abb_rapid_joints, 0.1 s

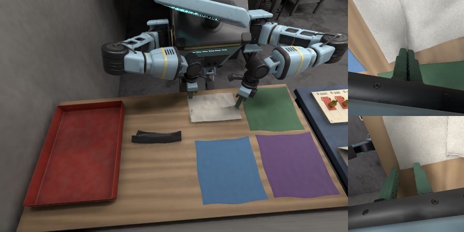R joints 148 33 -106 138 -76 73 11, 320 -109 891, 0 0 -100, 100 0 0, 28. L joints 140 43 -101 132 -91 73 -38, 416 119 897, 20 -16 -97, -76 60 -26, 2. Torso joints 326. Base. Camera 863 -209 1597, -51 0 -86, 7 100 -4
T_ROB_R: MoveAbsJ [148.2,32.6,-105.5,138.5,-76.0,73.3,10.9], vmax, fine, tool0;
T_ROB_R: g_MoveTo 27.7;
T_ROB_L: MoveAbsJ [140.0,42.8,-100.5,132.3,-91.4,73.1,-38.3], vmax, fine, tool0;
T_ROB_L: g_MoveTo 2.0;
Set_torso [325.7];
Set_base [0.0,0.0,0.0];

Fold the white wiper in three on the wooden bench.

T_ROB_L: MoveAbsJ [138.1,45.8,-101.4,136.6,-98.7,69.8,-36.1], vmax, fine, tool0;
T_ROB_L: g_MoveTo 4.5;
Set_base [0.0,-0.1,0.0];
